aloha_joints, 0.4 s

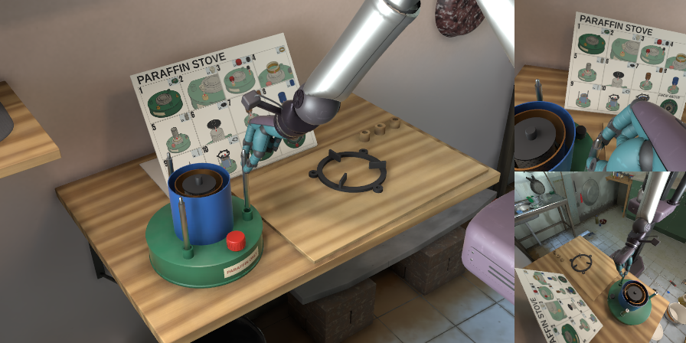R joints -27 46 0 102 42 -15 5, 596 265 194, 14 40 -91, 96 -27 3, 0, tips 16 36 124, 16 58 125, 7 45 62, -10 43 56, -22 41 51. Torso joints 807. Base. Camera -318 747 868, 73 -40 -56, -51 -86 -4
[-0.466, 0.796, 0.004, 1.772, 0.741, -0.269, 0.090, 0.00, 0.016, 0.036, 0.124, 0.016, 0.058, 0.125, 0.007, 0.045, 0.062, -0.010, 0.043, 0.056, -0.022, 0.041, 0.051, 0.807, 0.000, 0.000, 0.000]

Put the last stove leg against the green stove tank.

[-0.443, 0.822, 0.033, 1.766, 0.712, -0.295, 0.107, 0.00, 0.017, 0.047, 0.120, 0.018, 0.046, 0.122, 0.007, 0.045, 0.062, -0.010, 0.043, 0.056, -0.021, 0.041, 0.052, 0.807, 0.000, 0.000, 0.000]
